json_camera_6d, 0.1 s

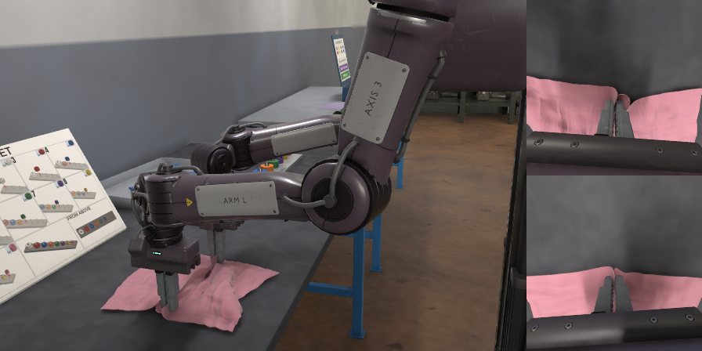R -97 171 1092, 3 96 28, 94 7 -34, 4. L -165 226 912, 3 96 27, -94 -6 34, 3. Base. Camera 1280, -3 -96 -28
{"right": {"position": [-0.097, 0.171, 1.092], "rotation": [0.344, -0.270, 0.899, 0.938, 0.068, -0.339], "gripper": 0.004}, "left": {"position": [-0.165, 0.226, 0.912], "rotation": [-0.341, 0.268, -0.901, -0.940, -0.065, 0.336], "gripper": 0.003}, "base": [0.000, 0.000, 0.000]}

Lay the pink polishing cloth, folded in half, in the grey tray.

{"right": {"position": [-0.097, 0.161, 1.090], "rotation": [0.345, -0.270, 0.899, 0.938, 0.067, -0.340], "gripper": 0.000}, "left": {"position": [-0.166, 0.216, 0.908], "rotation": [-0.340, 0.268, -0.901, -0.940, -0.065, 0.335], "gripper": 0.001}, "base": [0.000, 0.000, 0.000]}
